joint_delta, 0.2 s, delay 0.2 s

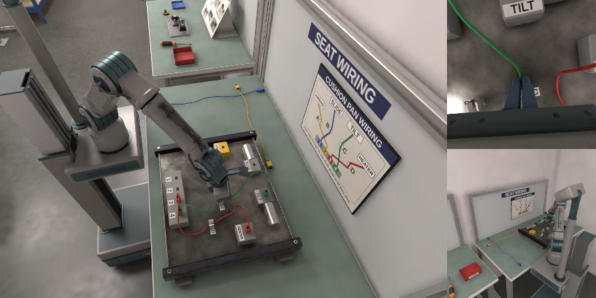R joints 56 36 8 95 8 38 -47, 466 -425 89, 26 -4 -97, -16 -99 0, 3. Torso joints 522. Base. Camera 324 -874 918, 17 62 -77, 96 -27 0

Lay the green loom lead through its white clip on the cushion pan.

R470495467511504479574497 B500500500
